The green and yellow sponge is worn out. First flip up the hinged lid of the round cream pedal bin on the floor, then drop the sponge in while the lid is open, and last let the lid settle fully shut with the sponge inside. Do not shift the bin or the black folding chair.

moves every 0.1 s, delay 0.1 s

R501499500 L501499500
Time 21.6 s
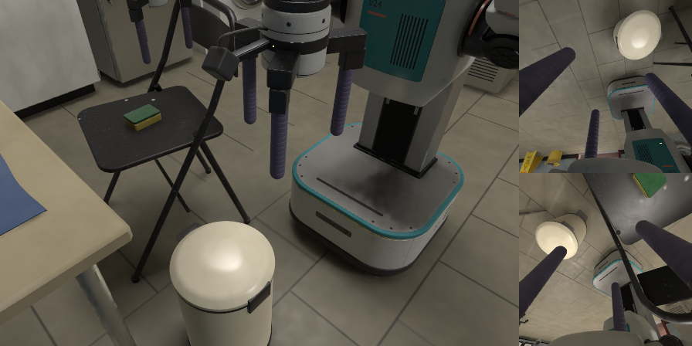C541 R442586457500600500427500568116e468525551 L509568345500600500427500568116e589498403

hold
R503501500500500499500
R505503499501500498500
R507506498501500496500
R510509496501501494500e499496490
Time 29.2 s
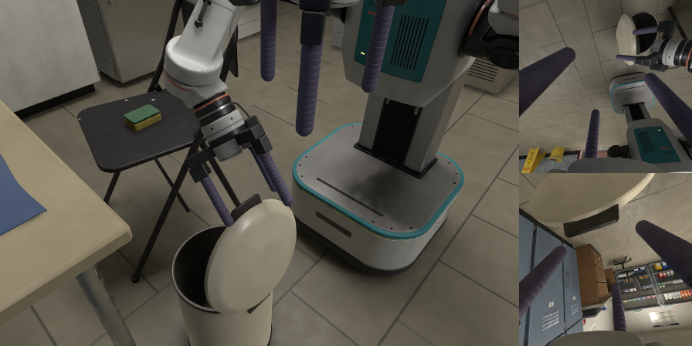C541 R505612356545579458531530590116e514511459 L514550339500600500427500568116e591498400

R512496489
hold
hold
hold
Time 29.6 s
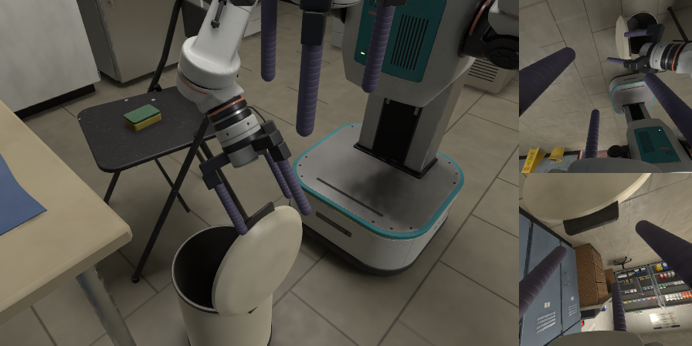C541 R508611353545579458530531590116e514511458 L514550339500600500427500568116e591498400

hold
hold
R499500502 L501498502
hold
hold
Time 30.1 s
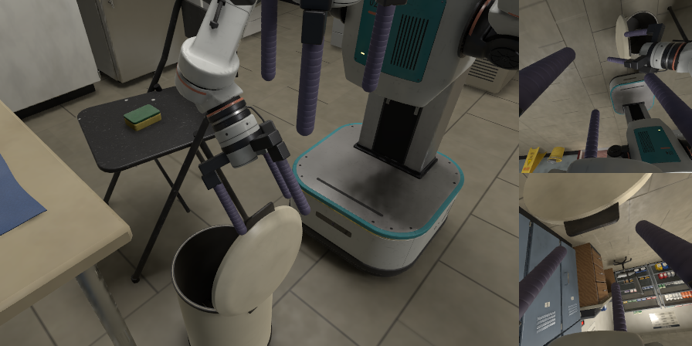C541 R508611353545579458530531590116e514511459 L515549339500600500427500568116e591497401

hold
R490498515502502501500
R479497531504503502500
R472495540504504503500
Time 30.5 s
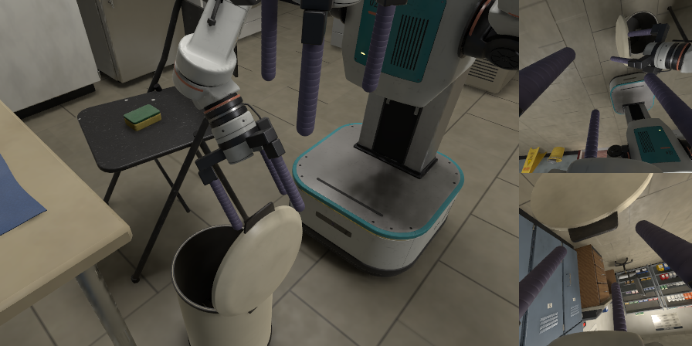C541 R505611358543580459532529590116e514510460 L515550339500600500427500568116e591498401

R470496543505504503500
R469497544506504503500e500487515
R469500544506504503500e501489513
R469502543505504503500e499491512
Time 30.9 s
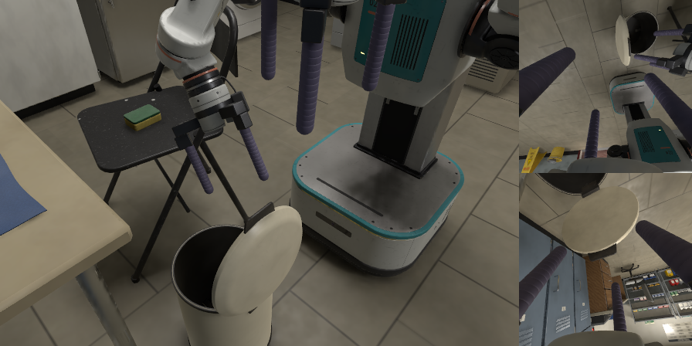C541 R490610379536585462537524590116e513501470 L515549340500600500427500568116e591498401

R469504544506504504500e497493511
R469506544506504504500e497495510
R469507543506505503500e496497508
R470509544506505503500e495498506
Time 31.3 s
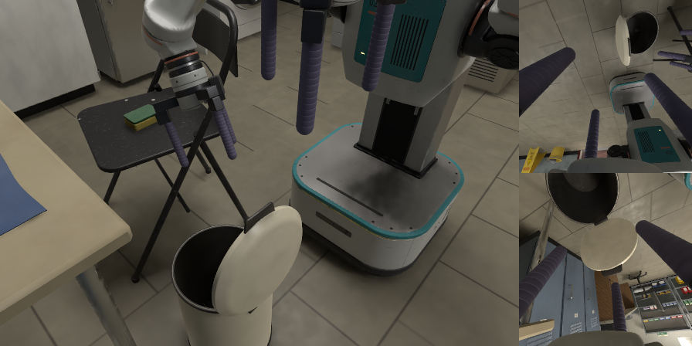C541 R475613397529590467543519588116e512497476 L515549340500600500427500568116e591498400

R470509544506504504500e494499506
R470508543506504504500e494500505
R469508543506504503500e493501503 L501499501
R470509544506504503500e492502503
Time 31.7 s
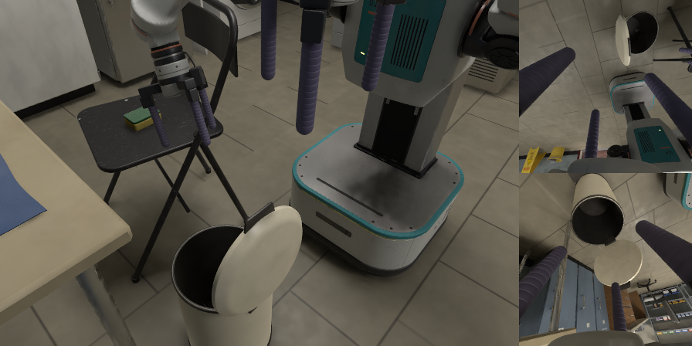C541 R463616414524593472547514587116e510496479 L514549340500600500427500568116e591498400

R470509544506504504500e491503503
R470508543505505504500e491504502
R470508543505505504500
R470509543506504503500
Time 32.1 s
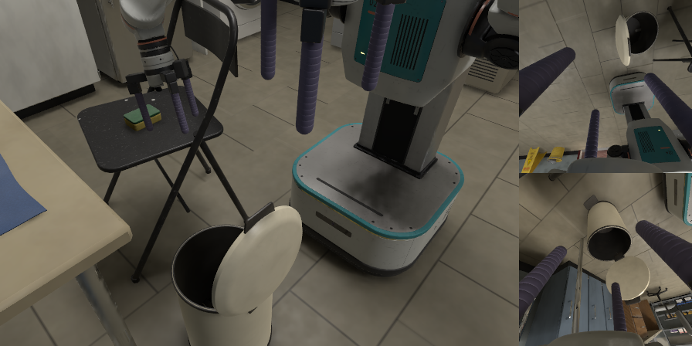C541 R449621433517596478552510585116e507496482 L514549340500600500427500568116e591497401

R470508543506504503500
R469508543506505504500
R470508543506505504500
R470508544505504504500e486510499
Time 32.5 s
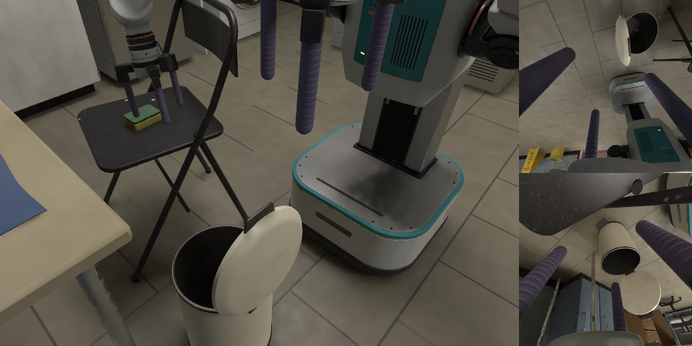C541 R434625454511598486558505581116e499499485 L514549340500600500427500568116e591498401

R470508543505504504500e485511499
R470508543506505504500
R470508543506505504500
R470508543506504504500
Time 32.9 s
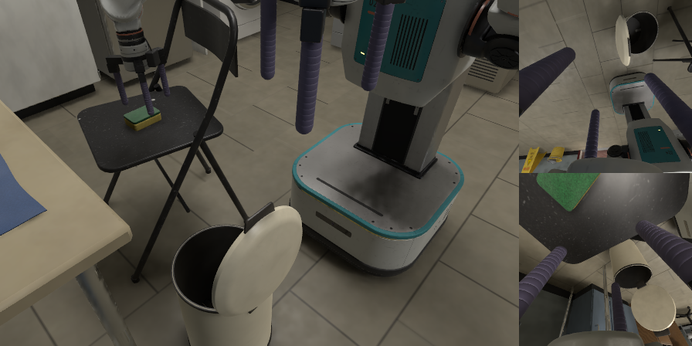C541 R421629471506600492563503578116e494502485 L514549340500600500427500568116e591498401

R471507542505504503500
R475506537505504503500
R481505529504503503500
R490502516
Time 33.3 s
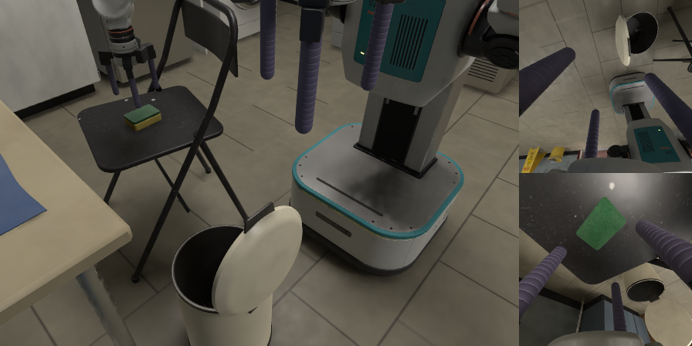C541 R409633488502600499567500574116e486507488 L514549340500600500427500568116e591498401

R497499505
hold
R501498500
hold
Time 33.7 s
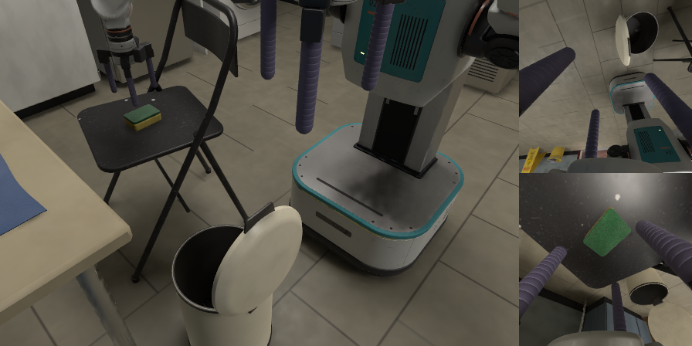C541 R407633491500600500568500573116e485508489 L514549340500600500427500568116e591498401

hold
R501498499
R502498498
hold
R501499500
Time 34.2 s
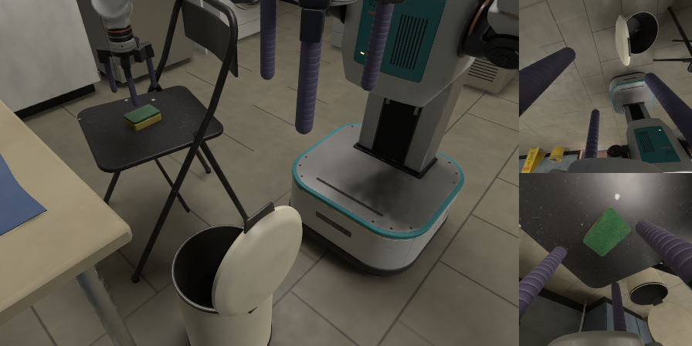C541 R407633490500600500568500573116e485508489 L514549340500600500427500568116e591498401

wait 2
R499515501
R498531501
R498538501
R499534500e484523493
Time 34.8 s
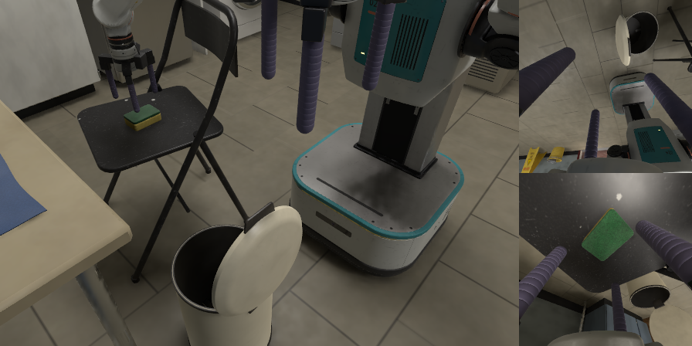C541 R407640491501600500568500573116e481512488 L515549340500600500427500568116e591498401

R500530501
R501524500
R501513500
R501503500
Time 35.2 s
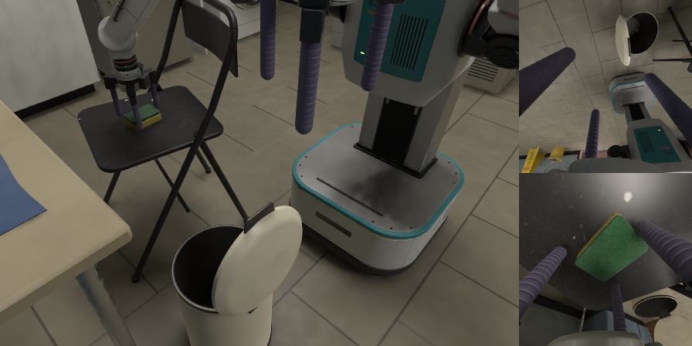C541 R406655491501600500568500573116e475521487 L514549340500600500427500568116e591497401

hold
R501498500500500501460
R501498500500500501460
R501499500500500500460
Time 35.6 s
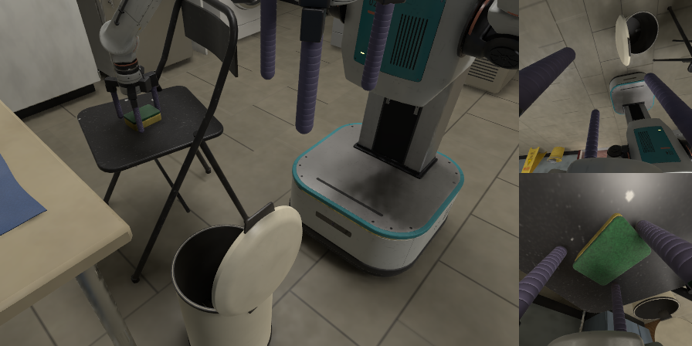C541 R406655491500600500568500573112e475521487 L514549340500600500427500568116e591497401

R501499500500500500466
hold
hold
R500497500
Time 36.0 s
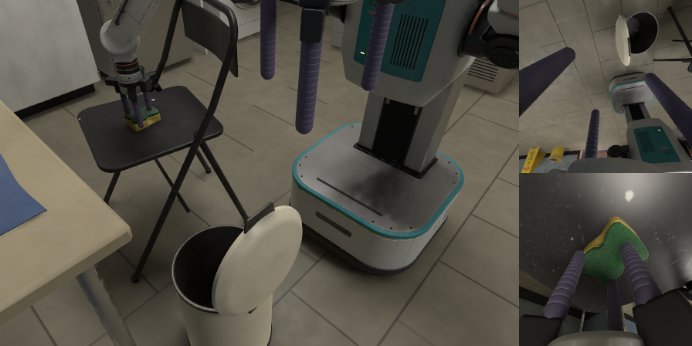C541 R406655491500600500568500573058e475520487 L514549340500600500427500568116e591497401

R501483500
R502468498500500500496
R507461489
R513463481
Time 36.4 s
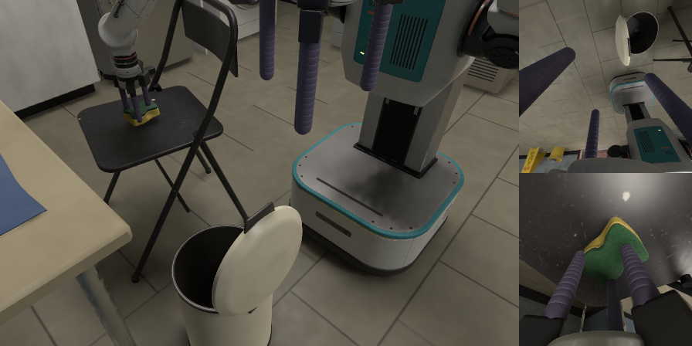C541 R406648490500600500568501573056e478516487 L514549340500600500427500568116e591497401

R516471478
R515480479
R509490487
R503496495
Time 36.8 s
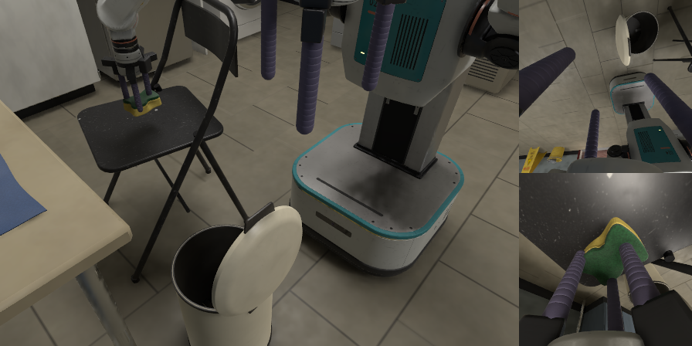C541 R412636481500600500568500573056e488508483 L515549340500600500427500568116e591497401

hold
hold
R511502485499498500500
R521505469498496500500
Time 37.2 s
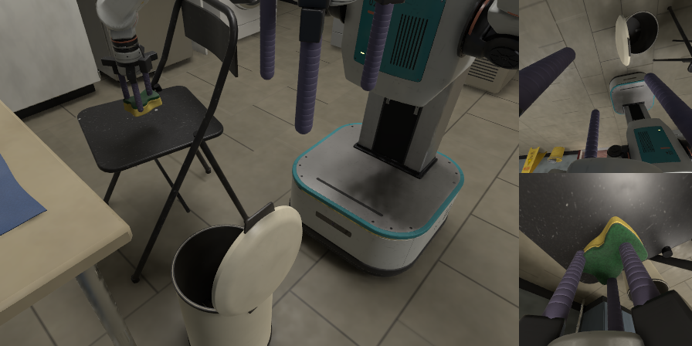C541 R413635480500600500568500574056e490508482 L514549340500600500427500568116e591497401

R526506460497494500500
R529507457497493500500e514499484
R529507457496493501500e515500483
R529507456496493501500e513501486
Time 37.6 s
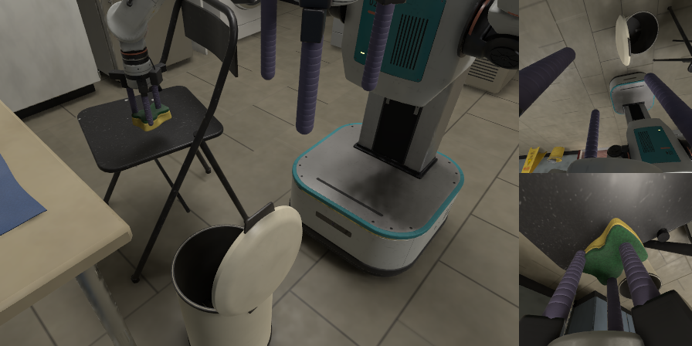C541 R425639462500600496560503580056e496506475 L514549340500600500427500568116e591497401

R530507456496493500500e511502488
R530508456496494500500
R529507456496494500500
R529507456496493500500
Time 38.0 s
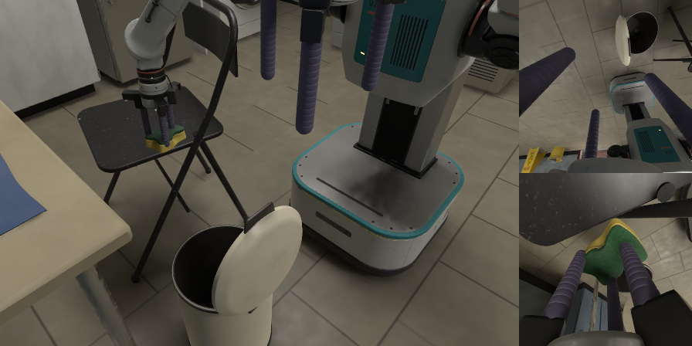C541 R438643442500600490552508585056e502507470 L514549340500600500427500568116e591498401

R529508456496493500500
R529508456496493500500
R530507456496493500500
R530508456496494500500
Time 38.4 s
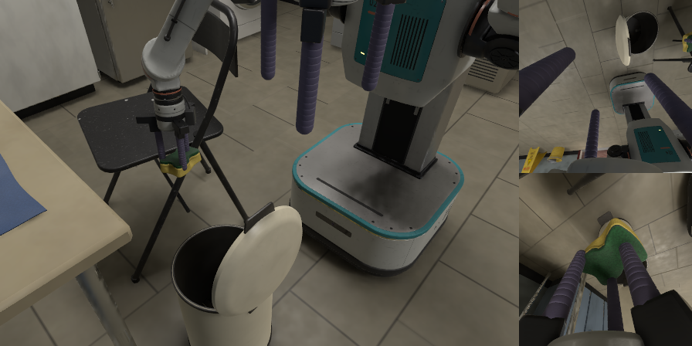C541 R451647423501599485543513589056e507509464 L514549340500600500427500568116e591498401

R529510457496494500500e509512482
R527513457496493500500
R526520460496494500500
R523527463496495501500
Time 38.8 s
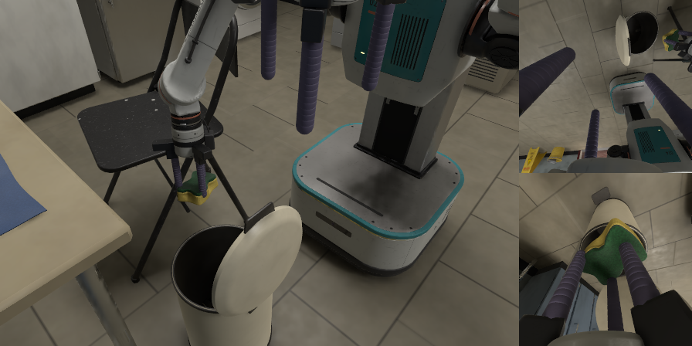C541 R463651406503598481535517592056e510513458 L515549340500600500427500568116e591497401

R520535468497495501500e488530485
R516540473497495500500
R512544477497496500500
R509544480497497500500
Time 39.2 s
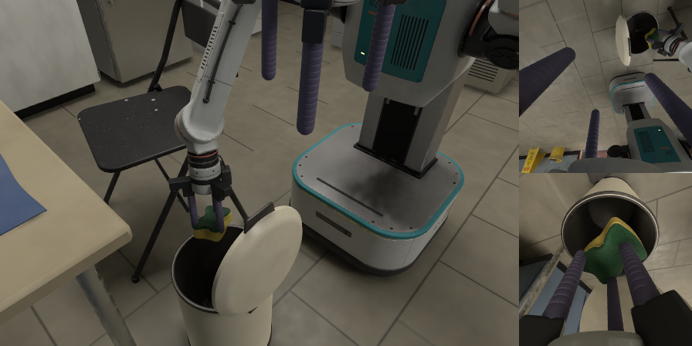C541 R473669390505597477527521594056e506530449 L515549340500600500427500568116e591497401

R508539484498498501500
R506531488498498501539
R504517493
hold
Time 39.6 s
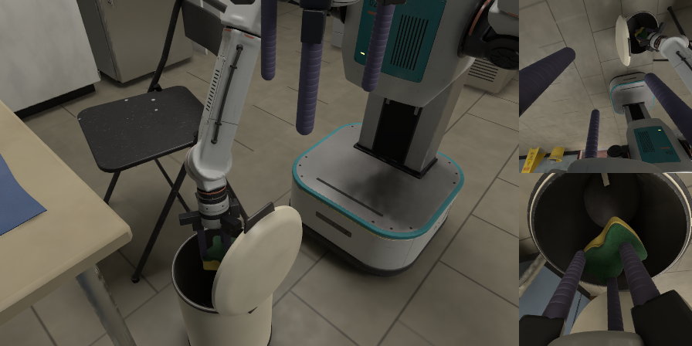C541 R476685383505597475523523595072e504542445 L515549339500600500427500568116e592497401

hold
hold
hold
hold
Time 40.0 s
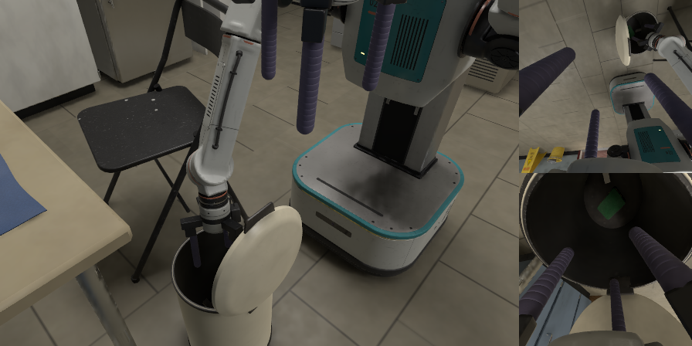C541 R476685383505597475523524594095e503542445 L515549340500600500427500568116e592497401

hold
R499499501
hold
hold
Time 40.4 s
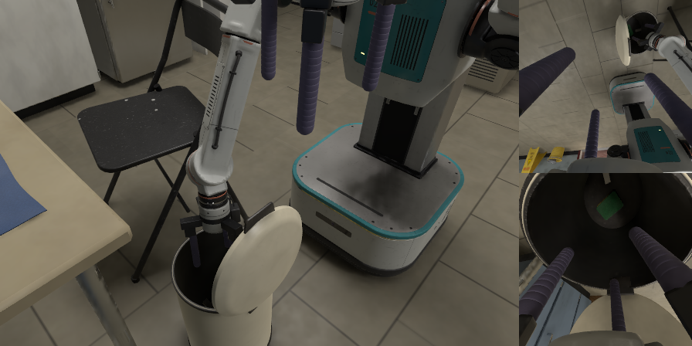C541 R476685383505597475523524594095e503542445 L515549340500600500427500568116e591497401

R500500501
hold
R500499501
R500497501 L501497501
R500492500e501496498 L501492501e498496498
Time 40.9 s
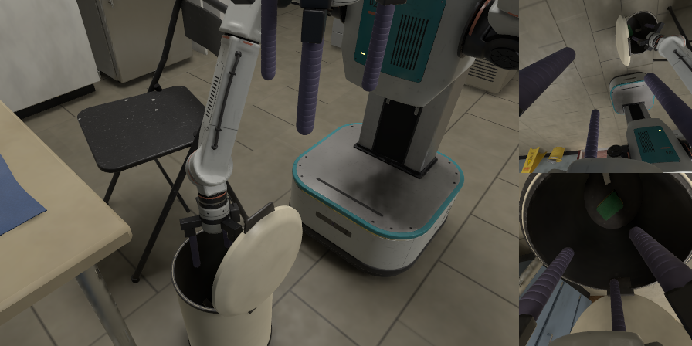C541 R476686383505597475523524594095e503542445 L515549340500600500427500568116e591497401

R500485500e501489498 L501485501e498487498
R501478500e500482499 L501478501e497482497
R501474501e500479500 L500474501e496483497
R500473501e501478500 L500474501e496483497
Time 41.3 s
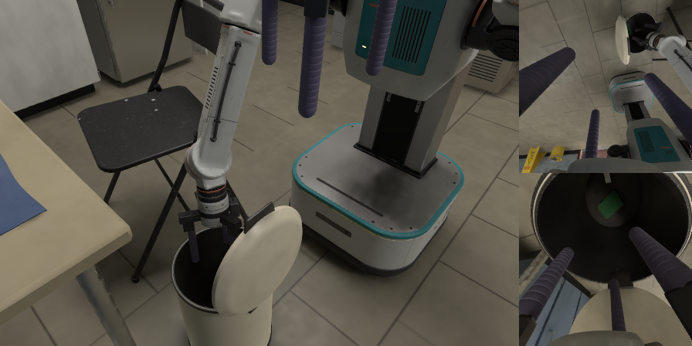C541 R476678383505597475523524594095e503533446 L515542340500600500427500568116e591489401

R500475501e501480499 L501476502e497483497
R500478500e500482499 L501478502e497483497
R500480500e499484499 L501480501e497483498
R501479501e500483499 L500480501e497483497
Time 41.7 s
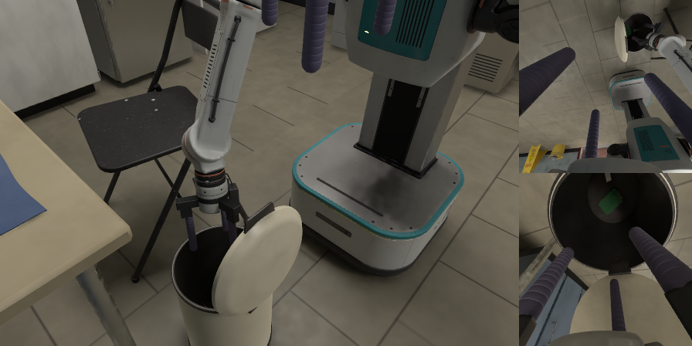C541 R476668383505597475523524594095e504523446 L515531340500600500427500568116e591480401

R501479501e500483499 L500479501e497483497
R500478500e500483499 L501478501e497483498
R500480500e499484499 L501480501e497483498
R500483501e498487498 L501484501e498482498
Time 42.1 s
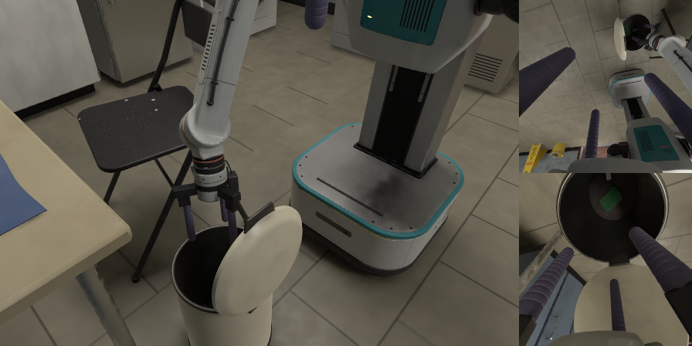C541 R476659383505597475523524594095e504514446 L515522340500600500427500568116e591471401

R500491501e498493498 L501491501e498487498
Le497497497
L500499501
hold
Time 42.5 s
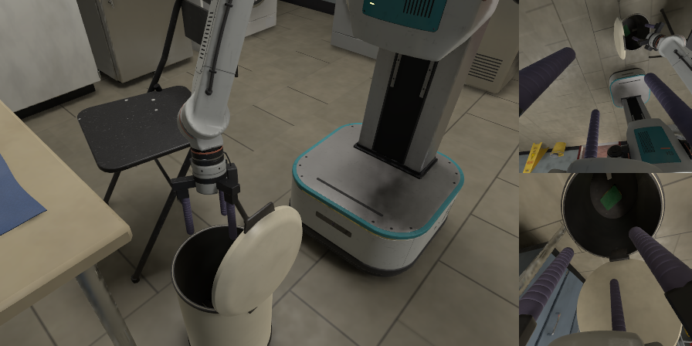C541 R476656383505597475523523594095e503512445 L515519340500600500427500568116e592467401

hold
hold
R505481497499500499481
R509463493499500497473
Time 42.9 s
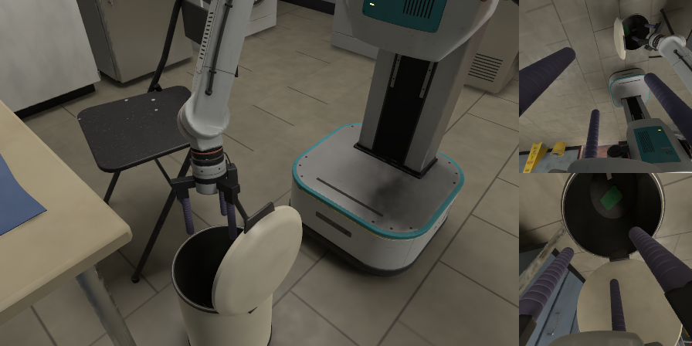C541 R476655383505597475523523594095e504510446 L515519340500600500427500568116e592467401

R512453489499499496500
R515451488499499495464
R515450487499499495500e504474512
R515450487499499495492
